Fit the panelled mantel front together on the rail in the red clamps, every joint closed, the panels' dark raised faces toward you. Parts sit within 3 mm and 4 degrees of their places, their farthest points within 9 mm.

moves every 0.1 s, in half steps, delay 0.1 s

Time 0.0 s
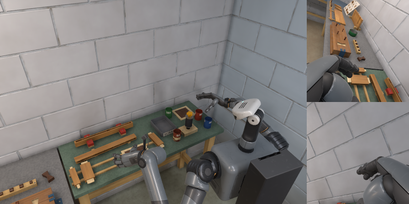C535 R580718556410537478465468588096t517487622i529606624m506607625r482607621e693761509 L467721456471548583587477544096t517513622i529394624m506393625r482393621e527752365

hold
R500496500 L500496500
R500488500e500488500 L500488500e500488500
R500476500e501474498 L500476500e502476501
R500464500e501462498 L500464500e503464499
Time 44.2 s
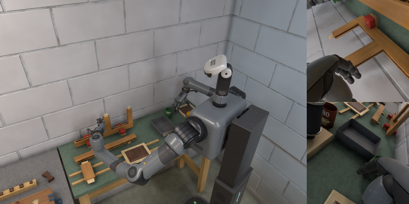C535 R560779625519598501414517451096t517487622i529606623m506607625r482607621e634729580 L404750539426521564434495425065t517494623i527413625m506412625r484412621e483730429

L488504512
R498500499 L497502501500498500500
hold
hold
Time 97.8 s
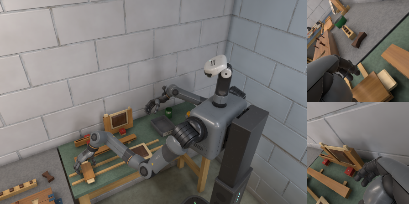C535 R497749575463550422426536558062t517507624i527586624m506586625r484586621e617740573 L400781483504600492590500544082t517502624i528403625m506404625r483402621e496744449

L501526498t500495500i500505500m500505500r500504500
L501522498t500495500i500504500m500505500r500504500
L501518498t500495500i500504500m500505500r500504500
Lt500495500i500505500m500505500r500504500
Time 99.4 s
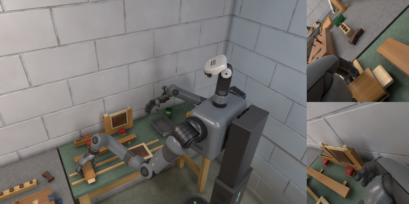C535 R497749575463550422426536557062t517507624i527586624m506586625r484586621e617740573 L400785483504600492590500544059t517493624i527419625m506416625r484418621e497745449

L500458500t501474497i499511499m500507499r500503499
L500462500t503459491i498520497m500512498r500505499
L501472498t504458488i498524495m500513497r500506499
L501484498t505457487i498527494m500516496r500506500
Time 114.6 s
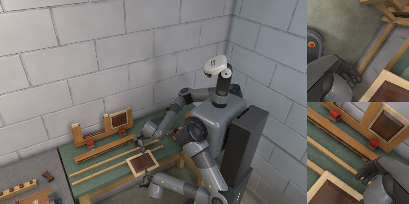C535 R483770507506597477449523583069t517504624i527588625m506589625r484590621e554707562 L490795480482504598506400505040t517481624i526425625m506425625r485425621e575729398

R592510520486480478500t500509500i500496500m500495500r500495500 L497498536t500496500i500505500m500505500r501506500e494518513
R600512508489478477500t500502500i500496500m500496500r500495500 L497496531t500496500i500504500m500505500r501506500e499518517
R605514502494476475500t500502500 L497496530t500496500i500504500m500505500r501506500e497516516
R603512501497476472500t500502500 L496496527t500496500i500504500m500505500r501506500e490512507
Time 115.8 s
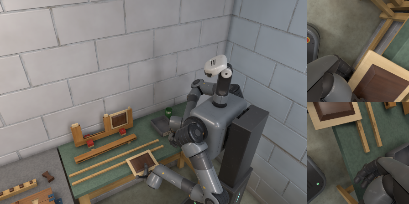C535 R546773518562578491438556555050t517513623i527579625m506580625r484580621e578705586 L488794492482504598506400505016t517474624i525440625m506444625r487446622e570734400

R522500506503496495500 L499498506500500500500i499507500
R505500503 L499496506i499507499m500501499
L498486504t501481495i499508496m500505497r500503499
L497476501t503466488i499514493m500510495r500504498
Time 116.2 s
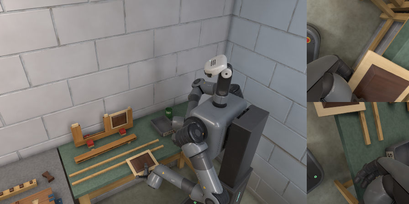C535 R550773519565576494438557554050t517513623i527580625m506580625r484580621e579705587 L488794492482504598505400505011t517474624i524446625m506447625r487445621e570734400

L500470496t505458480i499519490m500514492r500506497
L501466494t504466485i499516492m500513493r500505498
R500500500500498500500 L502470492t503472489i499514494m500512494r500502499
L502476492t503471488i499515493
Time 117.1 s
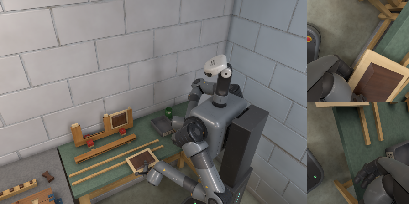C535 R550773519565576495438557554050t517513623i527580625m506580625r484580621e579705587 L488785491482504598505400505006t517469623i524446624m506448625r487448620e572731398

L492492503499504506500
L482484510498510510500
L468474516495518515500
L460466521494524522500
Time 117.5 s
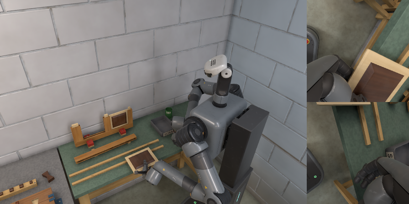C535 R550773519565576495438557554050t517513623i527580625m506580625r484580621e579705587 L487783492485504599510401506006t517469623i524446624m506448625r487448620e570731397

L453464525493526525500
L453464527492528527500
L454464529492528527500
L454464529492528527500
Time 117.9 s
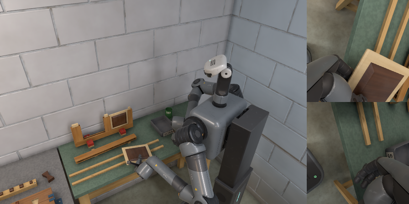C535 R550773519565576495438557554050t517513623i527580625m506580625r484580621e579705587 L478776497503509600528404507006t517469623i524446624m506448625r487448620e556735395

L453466531490526526500e413506497
L453466531490526526500e412502499
L455468530492526527500e415500507
L455468530492528527500e420500512
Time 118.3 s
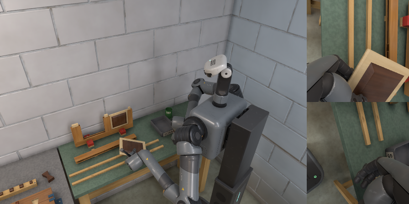C535 R550773519565576495438557554050t517513623i527580625m506580625r484580621e579705587 L469769503520518596548413506006t517469623i524446624m506448625r487448620e537737394

L457468531490526526500e420496516
L458466534490526526500
L459466532490526526500
L459466532489526528500
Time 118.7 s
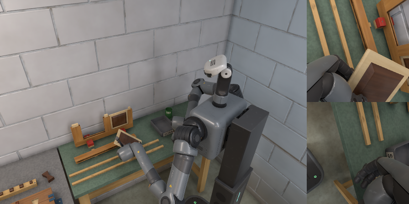C535 R550773519565576495438557554050t517513623i527580625m506580625r484580621e579705587 L460763510534531589565424501006t517469623i524446624m506448625r487448620e520736397

L459466532487526527500
L459466532488526525500
L460464530490524526500
L462464529489524528500i498520490r500503499
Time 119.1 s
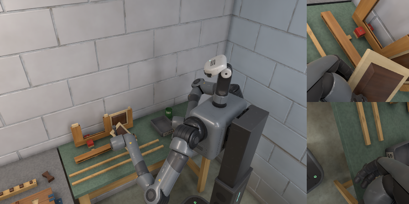C535 R550773519565576495438557554050t517513623i527580625m506580625r484580621e579705587 L452756516543546577579439492006t517469623i524446624m506448625r487448620e504732403

L462464529487526527500
L462464529487526527500
L462462529487526527500
L463462527488526525500
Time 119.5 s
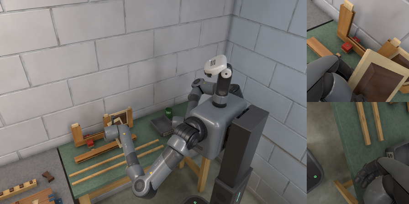C535 R550773519565576495438557554050t517513623i527580625m506580625r484580621e579705587 L443750522546562564587455481006t517469623i524446624m506448625r487448620e491726409

L463462527488524525500
L463460527487524527500
L466460526487526527500
L467460524487526527500
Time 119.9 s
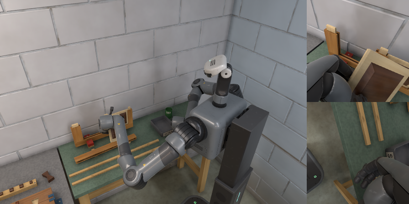C535 R550773519565576495438557554050t517513623i527580625m506580625r484580621e579705587 L435742528542576549590470468006t517469623i524446624m506448625r487449620e481719418

L467460524487524527500
L467460524487524527500
L469460525487526527500
L469460525486524526500
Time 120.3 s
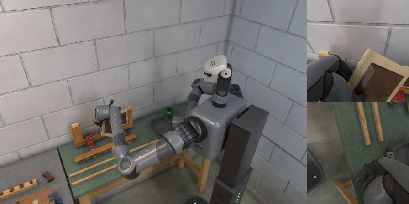C535 R550773519565576495438557554050t517513623i527580625m506580625r484580621e579705587 L427734532533588533587485453006t517469623i524446624m506448625r487448620e473713426

L469462525486524526500
L469462525486524525500
L470462526486526526500
L470462526486526526500
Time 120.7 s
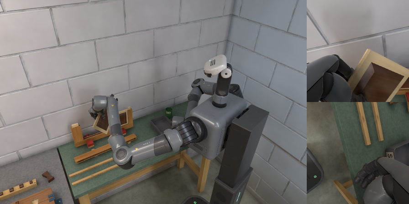C535 R550773519565576495438557554050t517513623i527580625m506580625r484580621e579705587 L420726537520596518579495439006t517469623i524446624m506448625r487448620e468706435

L470464526486524526500
L470464526487524527500
L470466526486524526500
L470468526486524526500t503462481i498519490m500516491r500504498
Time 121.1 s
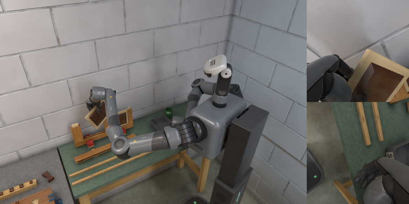C535 R550773519565576495438557554050t517513623i527580625m506580625r484580621e579705587 L412719542502600505566502425006t517469623i524446624m506448625r487448620e465700444

L470472528486524526500
L470474528483524527500
L472480527484522526500
L475486526486520525500
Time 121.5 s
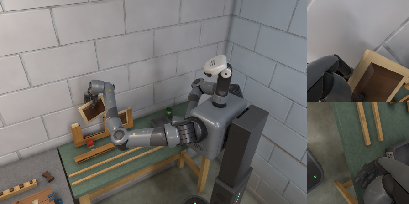C535 R550773519565576495438557554050t517513623i527580625m506580625r484580621e579705587 L405713548482598494551504414006t517469623i524446624m506448625r487449620e464695454

L480500519489516519500
L486508511492510512500
L494508504497506507500
hold
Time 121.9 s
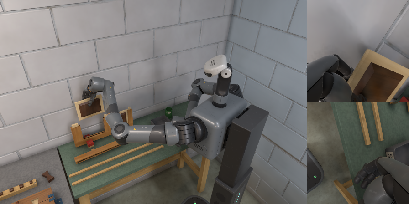C535 R550773519565576495438557554050t517513623i527580625m506580625r484580621e579705587 L400712552467594488540503409006t517469623i524446624m506448625r487449620e464693459

L501500498500500500500
hold
hold
L502498501
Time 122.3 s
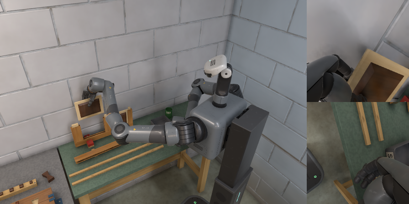C535 R550773519565576495438557554050t517513623i527580625m506580625r484580621e579705587 L399713552466593488539503408006t517469623i524446624m506448625r487449620e464693459

L502498501
L501502498502502501500
L500508496504502502500
L497514492504504502500
L497518492504504502500
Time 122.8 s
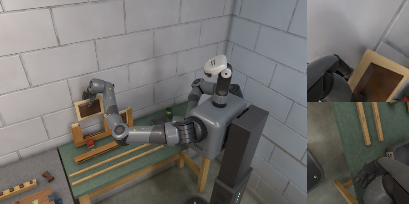C535 R550773519565576495438557554050t517513623i527580625m506580625r484580621e579705587 L399714552465593490538504408006t517469623i524446624m506448625r487449620e464694458

L497520492504502500500
L500522496
L500520500
L502520501
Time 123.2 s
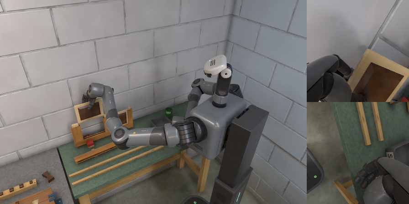C535 R550773519565576495438557554050t517513623i527580625m506580625r484580621e579705587 L398719551465593493537507407006t517469623i524446624m506448625r487449620e465697455

L502516501
hold
hold
L501498498
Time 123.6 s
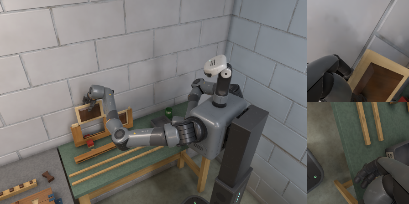C535 R550773519565576495438557554050t517513623i527580625m506580625r484580621e579705587 L399721551465593493537506407006t517469623i524446624m506448625r487449620e465698455

hold
L501500498499502502500
L501506498
L499512497
L500514500
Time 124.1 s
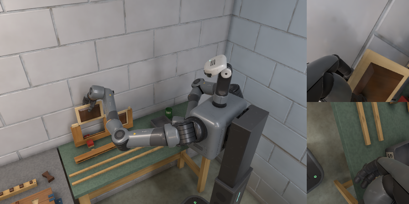C535 R550773519565576495438557554050t517513623i527580625m506580625r484580621e579705587 L399722550464593493536506407006t517469623i524446624m506448625r487449620e465698455

L500518500t502462481i498518491m500516490r500503499
L501522498
L501528498
L502538501
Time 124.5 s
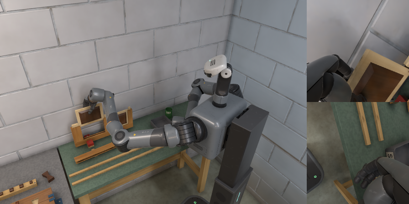C535 R550773519565576495438557554050t517513623i527580625m506580625r484580621e579705587 L398727550464593493536506407006t517469623i524446624m506448625r487448620e465700454

L501546498
L501550498
L501548498e505514494
L501550498500498500500e504512495
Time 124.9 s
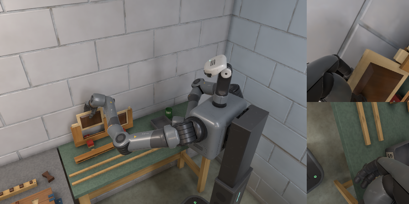C535 R550773519565576495438557554050t517513623i527580625m506580625r484580621e579705587 L398737550465593493536506407006t517469623i524446624m506448625r487449620e466704454

L501548498e505516498
L501550498
L501546498
L501538498
